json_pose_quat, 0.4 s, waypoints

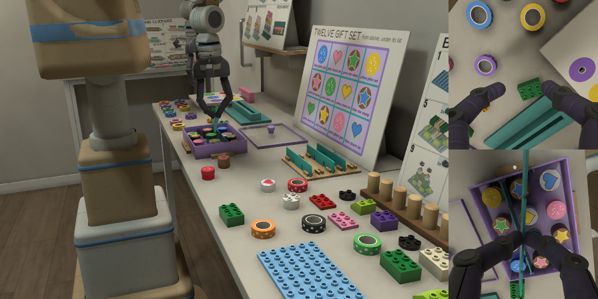R 272 -75 99, 3 0 -100, -95 31 -3, 0, tips 0 -7 145, 0 6 146. L 307 329 121, 0 0 -100, 66 75 0, 38, tips 0 27 146, 0 -27 147. Base. Camera 34 -1100 363, 23 92 -33, 96 -26 -5
{"right": {"position": [0.272, -0.075, 0.099], "rotation": [0.014, -0.586, 0.810, -0.011], "gripper": 0.000, "thumb": [0.000, -0.007, 0.145], "index": [0.000, 0.006, 0.146]}, "left": {"position": [0.307, 0.329, 0.121], "rotation": [0.002, 0.352, 0.936, 0.000], "gripper": 0.038, "thumb": [0.000, 0.027, 0.146], "index": [0.000, -0.027, 0.147]}, "base": [0.000, 0.000, 0.000]}

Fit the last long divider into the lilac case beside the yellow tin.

{"right": {"position": [0.245, -0.051, 0.076], "rotation": [0.000, -0.708, 0.706, -0.002], "thumb": [0.000, 0.003, 0.141], "index": [0.000, -0.009, 0.139]}}
